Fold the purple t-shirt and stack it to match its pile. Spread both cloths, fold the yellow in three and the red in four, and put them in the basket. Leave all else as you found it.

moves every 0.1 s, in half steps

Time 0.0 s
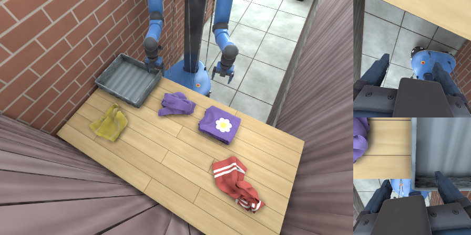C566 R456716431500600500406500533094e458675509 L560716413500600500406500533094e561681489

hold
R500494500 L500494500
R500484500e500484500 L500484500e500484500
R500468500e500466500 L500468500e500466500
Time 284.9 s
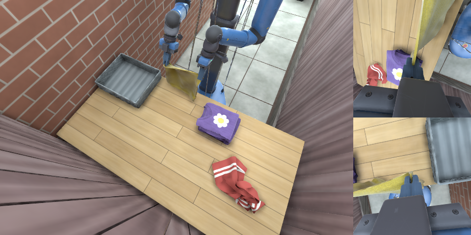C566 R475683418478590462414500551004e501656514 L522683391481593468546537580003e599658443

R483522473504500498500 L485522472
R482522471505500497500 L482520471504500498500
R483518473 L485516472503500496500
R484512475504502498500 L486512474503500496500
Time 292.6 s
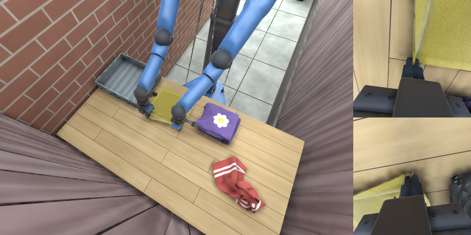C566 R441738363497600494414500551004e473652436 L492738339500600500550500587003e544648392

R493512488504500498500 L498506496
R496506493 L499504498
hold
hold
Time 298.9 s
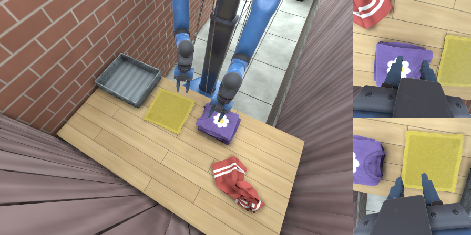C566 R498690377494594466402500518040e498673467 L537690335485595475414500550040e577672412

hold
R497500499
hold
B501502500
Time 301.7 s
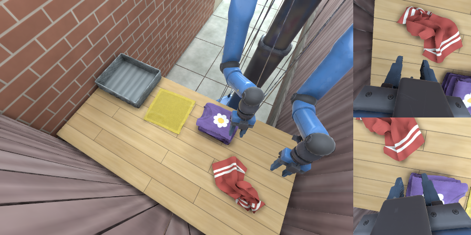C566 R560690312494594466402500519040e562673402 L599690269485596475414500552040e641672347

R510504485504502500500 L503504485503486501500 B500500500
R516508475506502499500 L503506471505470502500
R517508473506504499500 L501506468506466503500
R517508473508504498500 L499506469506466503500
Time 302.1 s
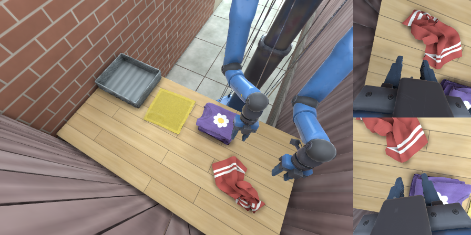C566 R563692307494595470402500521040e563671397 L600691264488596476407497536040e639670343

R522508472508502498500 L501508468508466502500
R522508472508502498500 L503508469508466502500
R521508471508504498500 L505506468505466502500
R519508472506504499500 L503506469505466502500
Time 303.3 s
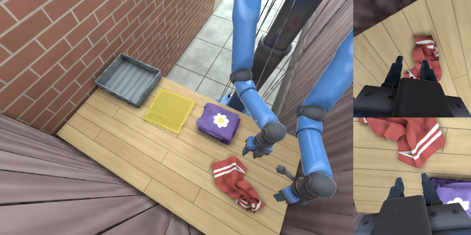C566 R576698289496599486404500528040e568659374 L600697244499599486409493459040e632659324

R515512478504504498500 L497512481503468501500
R515512478506502499500 L497512481504468500500
R514512476506504499500 L496512480505468502500
R514512476504504498500 L496512480505468502500
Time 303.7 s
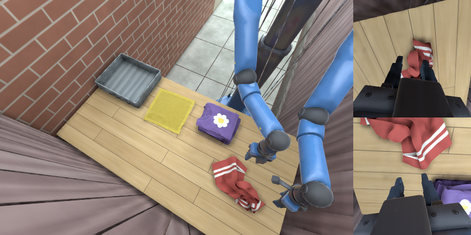C566 R579701285496599490405500530040e570654368 L600700241501599489420494440040e630655319

R515512478504504498500 L496512480505468502500
R515512478504504498500 L497510481505468502500
R515510478504504498500 L497512481504468503500
R515510481504502498500 L497512481503470501500
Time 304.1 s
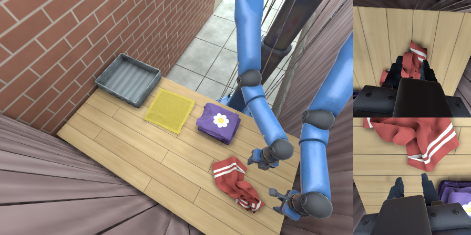C566 R582704279497600493406500533040e571647362 L599703236502600494438496422040e628649313

R509506488504502498500 L499506489503482501500
hold
R498500501500500500500
hold
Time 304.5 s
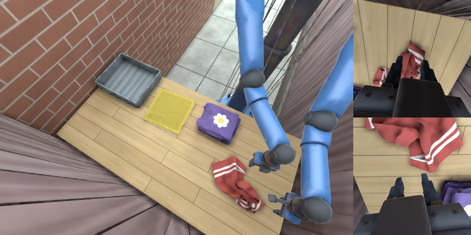C566 R583705277498600496406500535040e572644359 L598704234502600496447498415040e628647311

hold
R500498500
R502502499 L500504500
R500514500e500516500 L500516500e500514500
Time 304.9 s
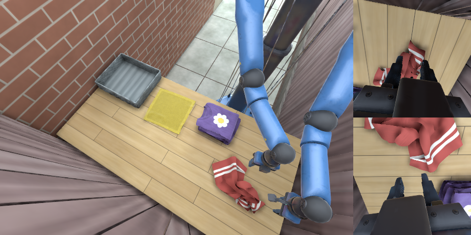C566 R583705277498600496406500535040e572644359 L598705234502600496447497415040e628647311

R500532500e501534502 L500530500e500532500
R500546500e500544500 L500544500e500542500
R500552500e500542500 L499552498e500542500
R500546500e500542500 L500546500e500540500
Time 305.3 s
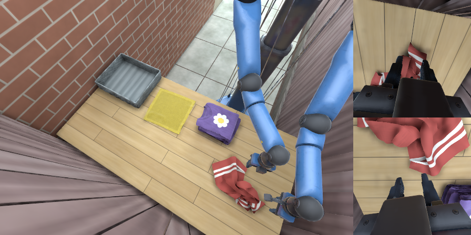C566 R583715277498600496406500535040e572653359 L598714234502600495447497415040e628655311

R500540500e500540500 L500538500e500540500
R501538502e500542500 L501538502e500540500
R501538502e501542502 L501538502e500540500
R500536500e500542500 L500536500e500540500
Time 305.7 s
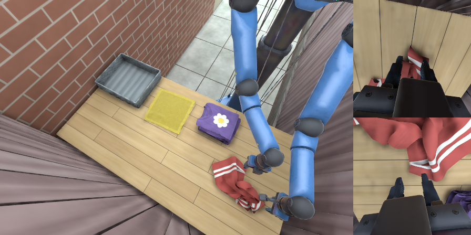C566 R583724277498600495406500535040e572662359 L598723234502600496447497415040e628664311

R500526500e500542500 L500526500e500540500
L500512500
hold
hold
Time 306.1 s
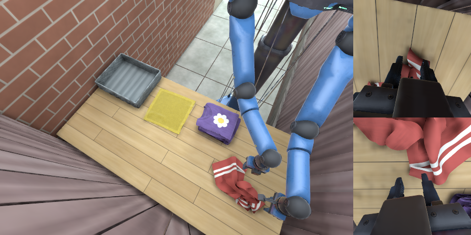C566 R583727277498600495406500535040e572667359 L598727234502600496447497415040e628669310

hold
hold
R500514504 L496514502500500500497
R499528512 L493530504
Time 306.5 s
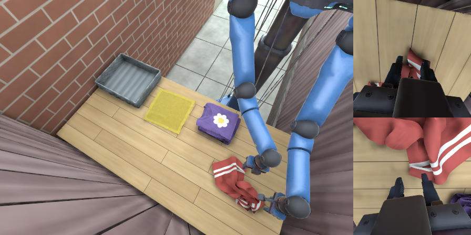C566 R583727277498600495406500535040e572667359 L598727234502600495447497415040e628669311

R499532514 L494534506
R500528513 L494532506
R502528508 L496532505
R501530502 L499530503
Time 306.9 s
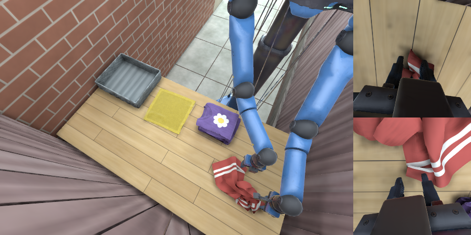C566 R583735280498600496406500535040e572669361 L597735235502600496447498415037e627669311

R500528500 L502528499
R498526501 L502526499
R500516500 L500516500
hold
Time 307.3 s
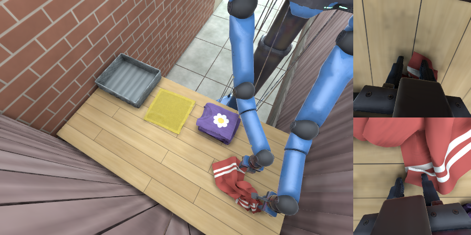C566 R583741280498600496406500535040e572669361 L597740235502600496447498415037e627668310

hold
hold
hold
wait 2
R500502500
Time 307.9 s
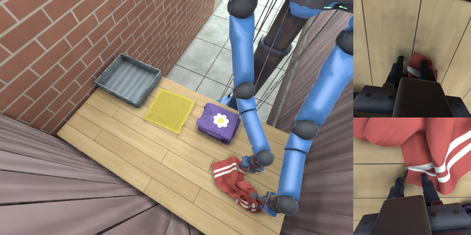C566 R583741280498600496406500535040e572669361 L597741235502600496447497415037e627668310

hold
hold
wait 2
L500500500
R501502502 L500504500
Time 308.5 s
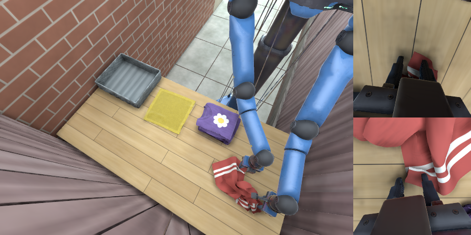C566 R583741280498600495406500535040e572668360 L597741235502600496447497415037e627668310

R501502502498500501489 L500504500499500498492
R500502500
hold
hold
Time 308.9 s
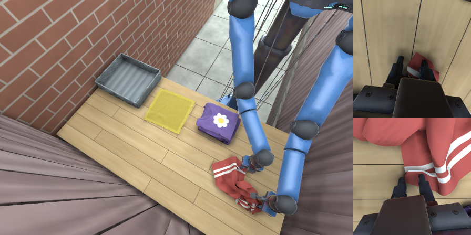C566 R583741280498600495406500535029e572669361 L597741235503600495447498415032e627668310

hold
R498502501 L500502500
R499504503500500500490 L500502500500500500490
hold
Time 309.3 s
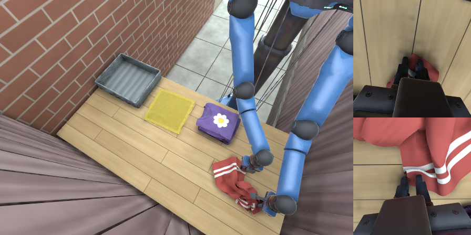C566 R583742280498600495406500535019e572669361 L597742235503600495447497415019e626668310

R500502500 L501500502
L501504502
R500504500500500500491 L500508500500500500490
R500504500500500500491 L500508500500500500490
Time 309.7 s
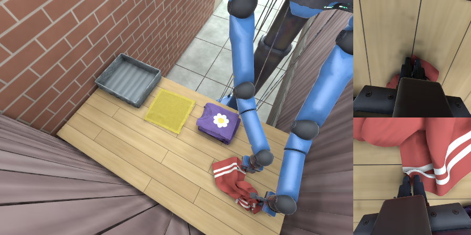C566 R583742280498600495406499535010e572669361 L597742235503600495447497415008e626668310

R502504499500500500495 L500508500500500500495
R502506499500500500495 L502510499
hold
L501508502
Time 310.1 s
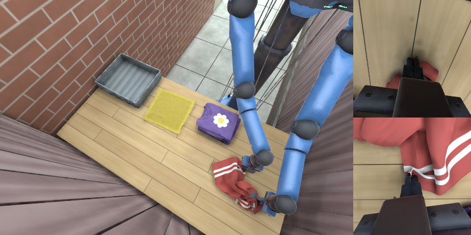C566 R583742280497600495406499535002e572668360 L597742235503600495447497415002e626667309

L501508502
L501510502502500499500
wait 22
L501512502
hold
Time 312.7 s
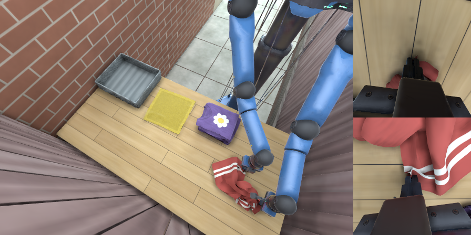C566 R583742280497600495406499535002e572668360 L597742235503600495447497415002e626667309

L501510502
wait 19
R499506498501500497500 L502510504
R499502498 L503508505
R499490498 L501494506
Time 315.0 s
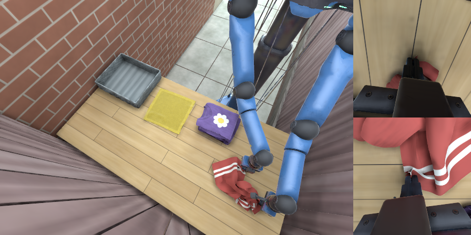C566 R583742280499600495406500535002e572668360 L597742235503600495447497415002e627668310

R497476499 L501480506502500499500
R496466500 L500466504
R496464502 L499464507
R496464502 L499464507
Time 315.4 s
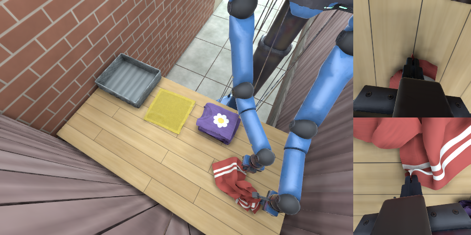C566 R583735280499600495406500535002e571670362 L597736236503600496447498415002e627670312

R496466502 L500464504
R496466500 L500466504
R496468500 L500468504
R497480499 L502480504
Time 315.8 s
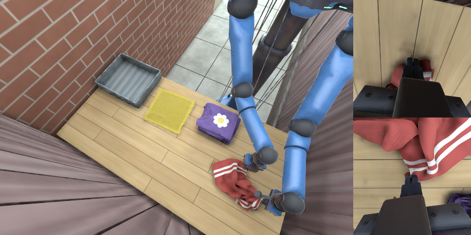C566 R582728280499600495406500534002e571671362 L597729237503600496447498415002e627671313

L501494502
hold
hold
hold
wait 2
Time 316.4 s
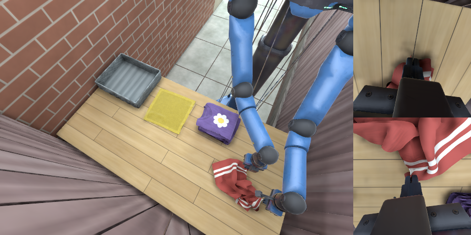C566 R581727280499600495406500534002e571670362 L597728237503600496447498415002e628671313

R480486502499486503500 L496486502497498504500
R462474500497472506500 L492474502497498506500
R454470500495468507500 L490470503494498506500
R453472501495468507500 L490470503494498506500
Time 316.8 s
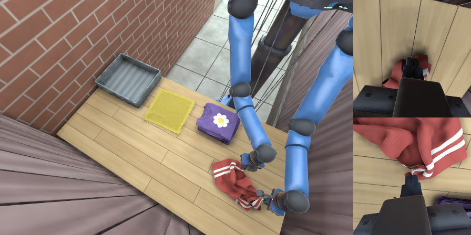C566 R575723280496600492402497518002e568672364 L596723238500600493448494415002e628673315

R453472498495470507500 L491470505495500507500
R453470498496470509500 L490470503495500507500
R456470499496468509500 L492470502496498505500
R456470499496468509500 L492470502496498505500
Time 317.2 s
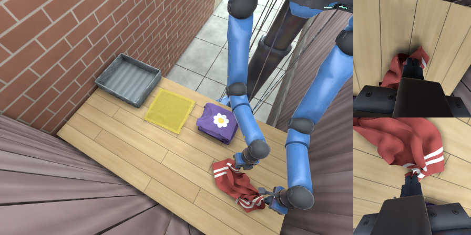C566 R566717280493599488400492498002e565674365 L594718238495599489449489415002e629675316

R456470499495470507500 L490470503494498506500
R454470500495470507500 L488472504494498506500
R450474500497470511500 L487474505494500506500
R446478502499470512500 L485476506494500506500
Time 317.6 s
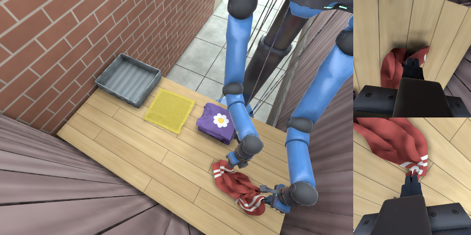C566 R556711279490598482404486475002e561676367 L592711239492599485451483415002e629676318

R445478503499472510500 L483478507493500504500
R445476503499474510500 L483478507493500504500
R446476502499472512500 L483476507493500504500
R446476502499472512500 L483476507493500504500
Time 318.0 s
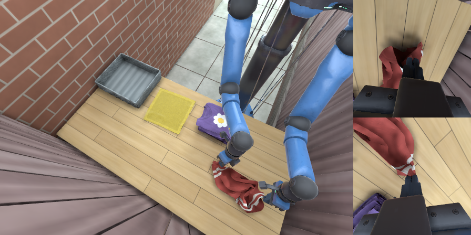C566 R542705280486597479415477453002e556676367 L588706240488597479451476416002e628677320

R446476502499472510500 L483478507493500504500
R445478503499472510500 L483478507495500503500
R445478503499472512500 L482476505495500503500
R446478502499472512500 L482476505494500506500
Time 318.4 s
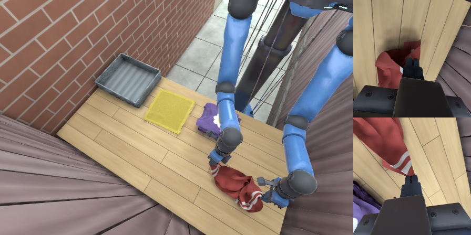C566 R530700281483595475429471436002e551676368 L584701242486596475452471417002e626677321

R445476500499474510500 L483476507492500507500
R445476503499474510500 L485476506493500504500
R446476502499472512500 L485476506493500504500
R451478502499474510500 L485478506493500504500
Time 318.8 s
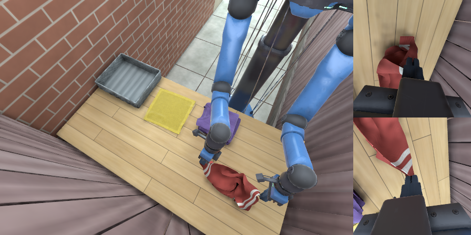C566 R518695281482594470447465423002e546675368 L580696243482594470453465419002e625678322

R469486501499484507500 L488488504
hold
L500498500
hold
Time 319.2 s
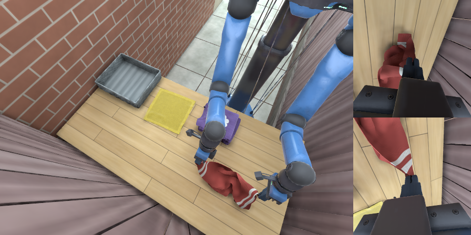C566 R514694281481593469454463419002e544675368 L579694243481593468453463420002e625678323

hold
hold
hold
R498498501 L500498500
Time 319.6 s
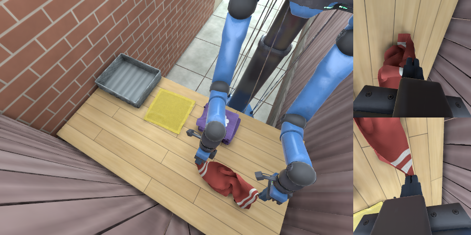C566 R514694281481593469453463419002e544675368 L579694243481593468453463420002e625678323

R498490501e498492501 L500490500e500492500
R500476500e499478503 L501476502e500478500
R501462502e500464500 L501462502e500464500
R501450502e500458500 L501452502e499458498
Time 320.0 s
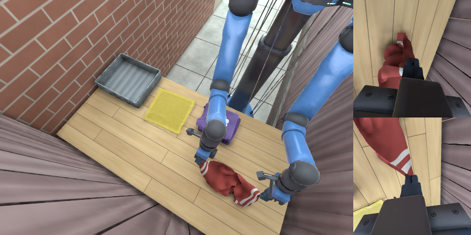C566 R514690281481593469453463419002e544670368 L579690243481593468453463420002e625674323

R501448502e499458498 L500450500e498456496
R500456500e500460500 L500456500e499458498
R500462500e498460501 L500460500e500460500
R500462500e499462503 L500462500e501460502
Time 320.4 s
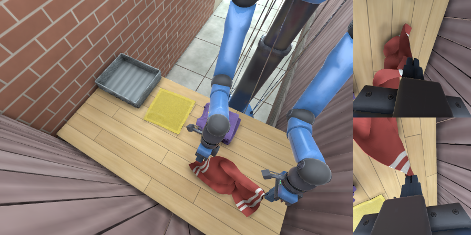C566 R514679281481593469453463419002e544661368 L579679243481593468453463420002e625664322

R500458500e498460501 L500458500e500460500
R501458502e500460500 L501458502e500460500
R501458502e498460501 L501458502e500460500
R501460502e499462503 L501460502e501460502
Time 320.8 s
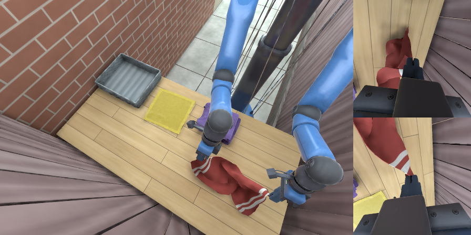C566 R514669281481593469453463419002e544652368 L579670243481593468453463420002e625655322

R500460500e498460501 L500460500e501460502
R500462500e499462503 L500462500e501462502
R500470500e500464504 L500470500e502464504
R500484500e501478506 L501484502e503476505
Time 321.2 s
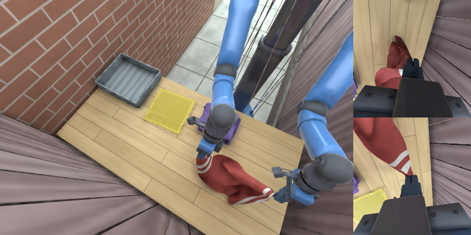C566 R514662281481593469453463419002e544643368 L579662243481593468453463420002e625647322

hold
L500500500
hold
hold
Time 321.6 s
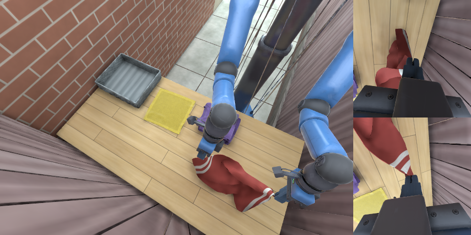C566 R514661281481593469453463419002e544642368 L579662243481593468453463420002e625646323

hold
hold
hold
hold
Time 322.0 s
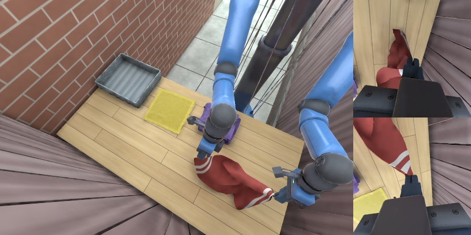C566 R514661281481593469453463419002e544642368 L579662243481593468453463420002e625646323

hold
hold
hold
hold
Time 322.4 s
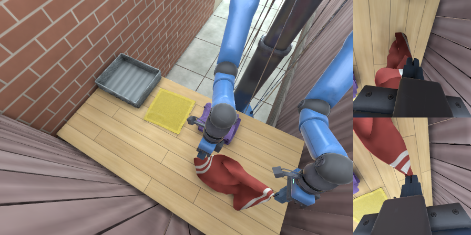C566 R514661281481593469453463419002e544642368 L579662243481593468453463420002e625646323

hold
hold
hold
hold
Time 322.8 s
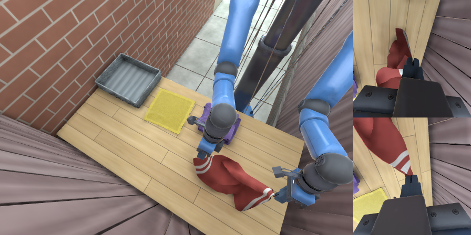C566 R514661281481593469453463419002e544642368 L579662243481593468453463420002e625646323

hold
hold
hold
hold
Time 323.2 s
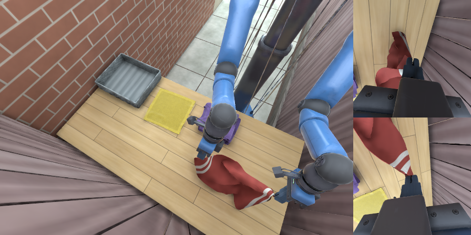C566 R514661281481593469453463419002e544642368 L579662243481593468453463420002e625646323

hold
hold
hold
hold
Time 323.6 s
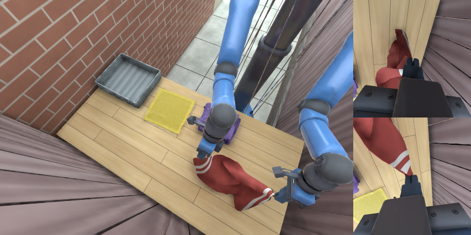C566 R514661281481593469453463419002e544642368 L579662243481593468453463420002e625646323

hold
hold
hold
hold
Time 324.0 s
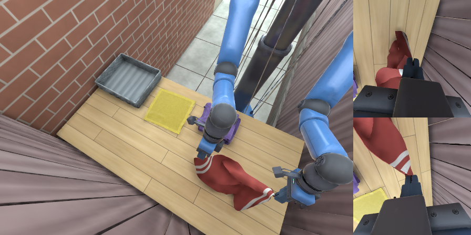C566 R514661281481593469453463419002e544642368 L579662243481593468453463420002e625646323

hold
hold
hold
hold
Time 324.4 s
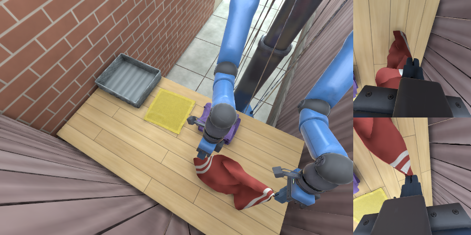C566 R514661281481593469453463419002e544642368 L579662243481593468453463420002e625646323

hold
hold
hold
hold
hold
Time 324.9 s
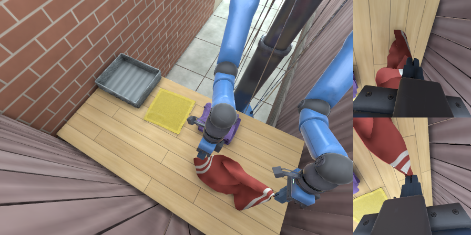C566 R514661281481593469453463419002e544642368 L579662243481593468453463420002e625646323

hold
hold
hold
hold
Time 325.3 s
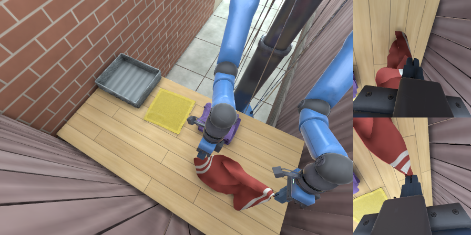C566 R514661281481593469453463419002e544642368 L579662243481593468453463420002e625646323

hold
hold
hold
R485496506497500499500 L498496496498500501500
R466494509496500500500 L496492493496500502500
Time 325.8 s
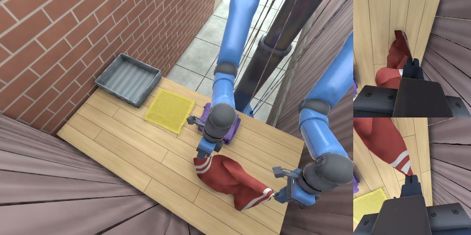C566 R512661281481593468453463420002e544643369 L579661243481593468453463420002e625646323

R460494510496498502500 L493492492496500502500
R461496512496498502500 L493492490496500502500
R461494512496500502500 L493492490496500502500
R460494510496500502500 L495494491496500502500
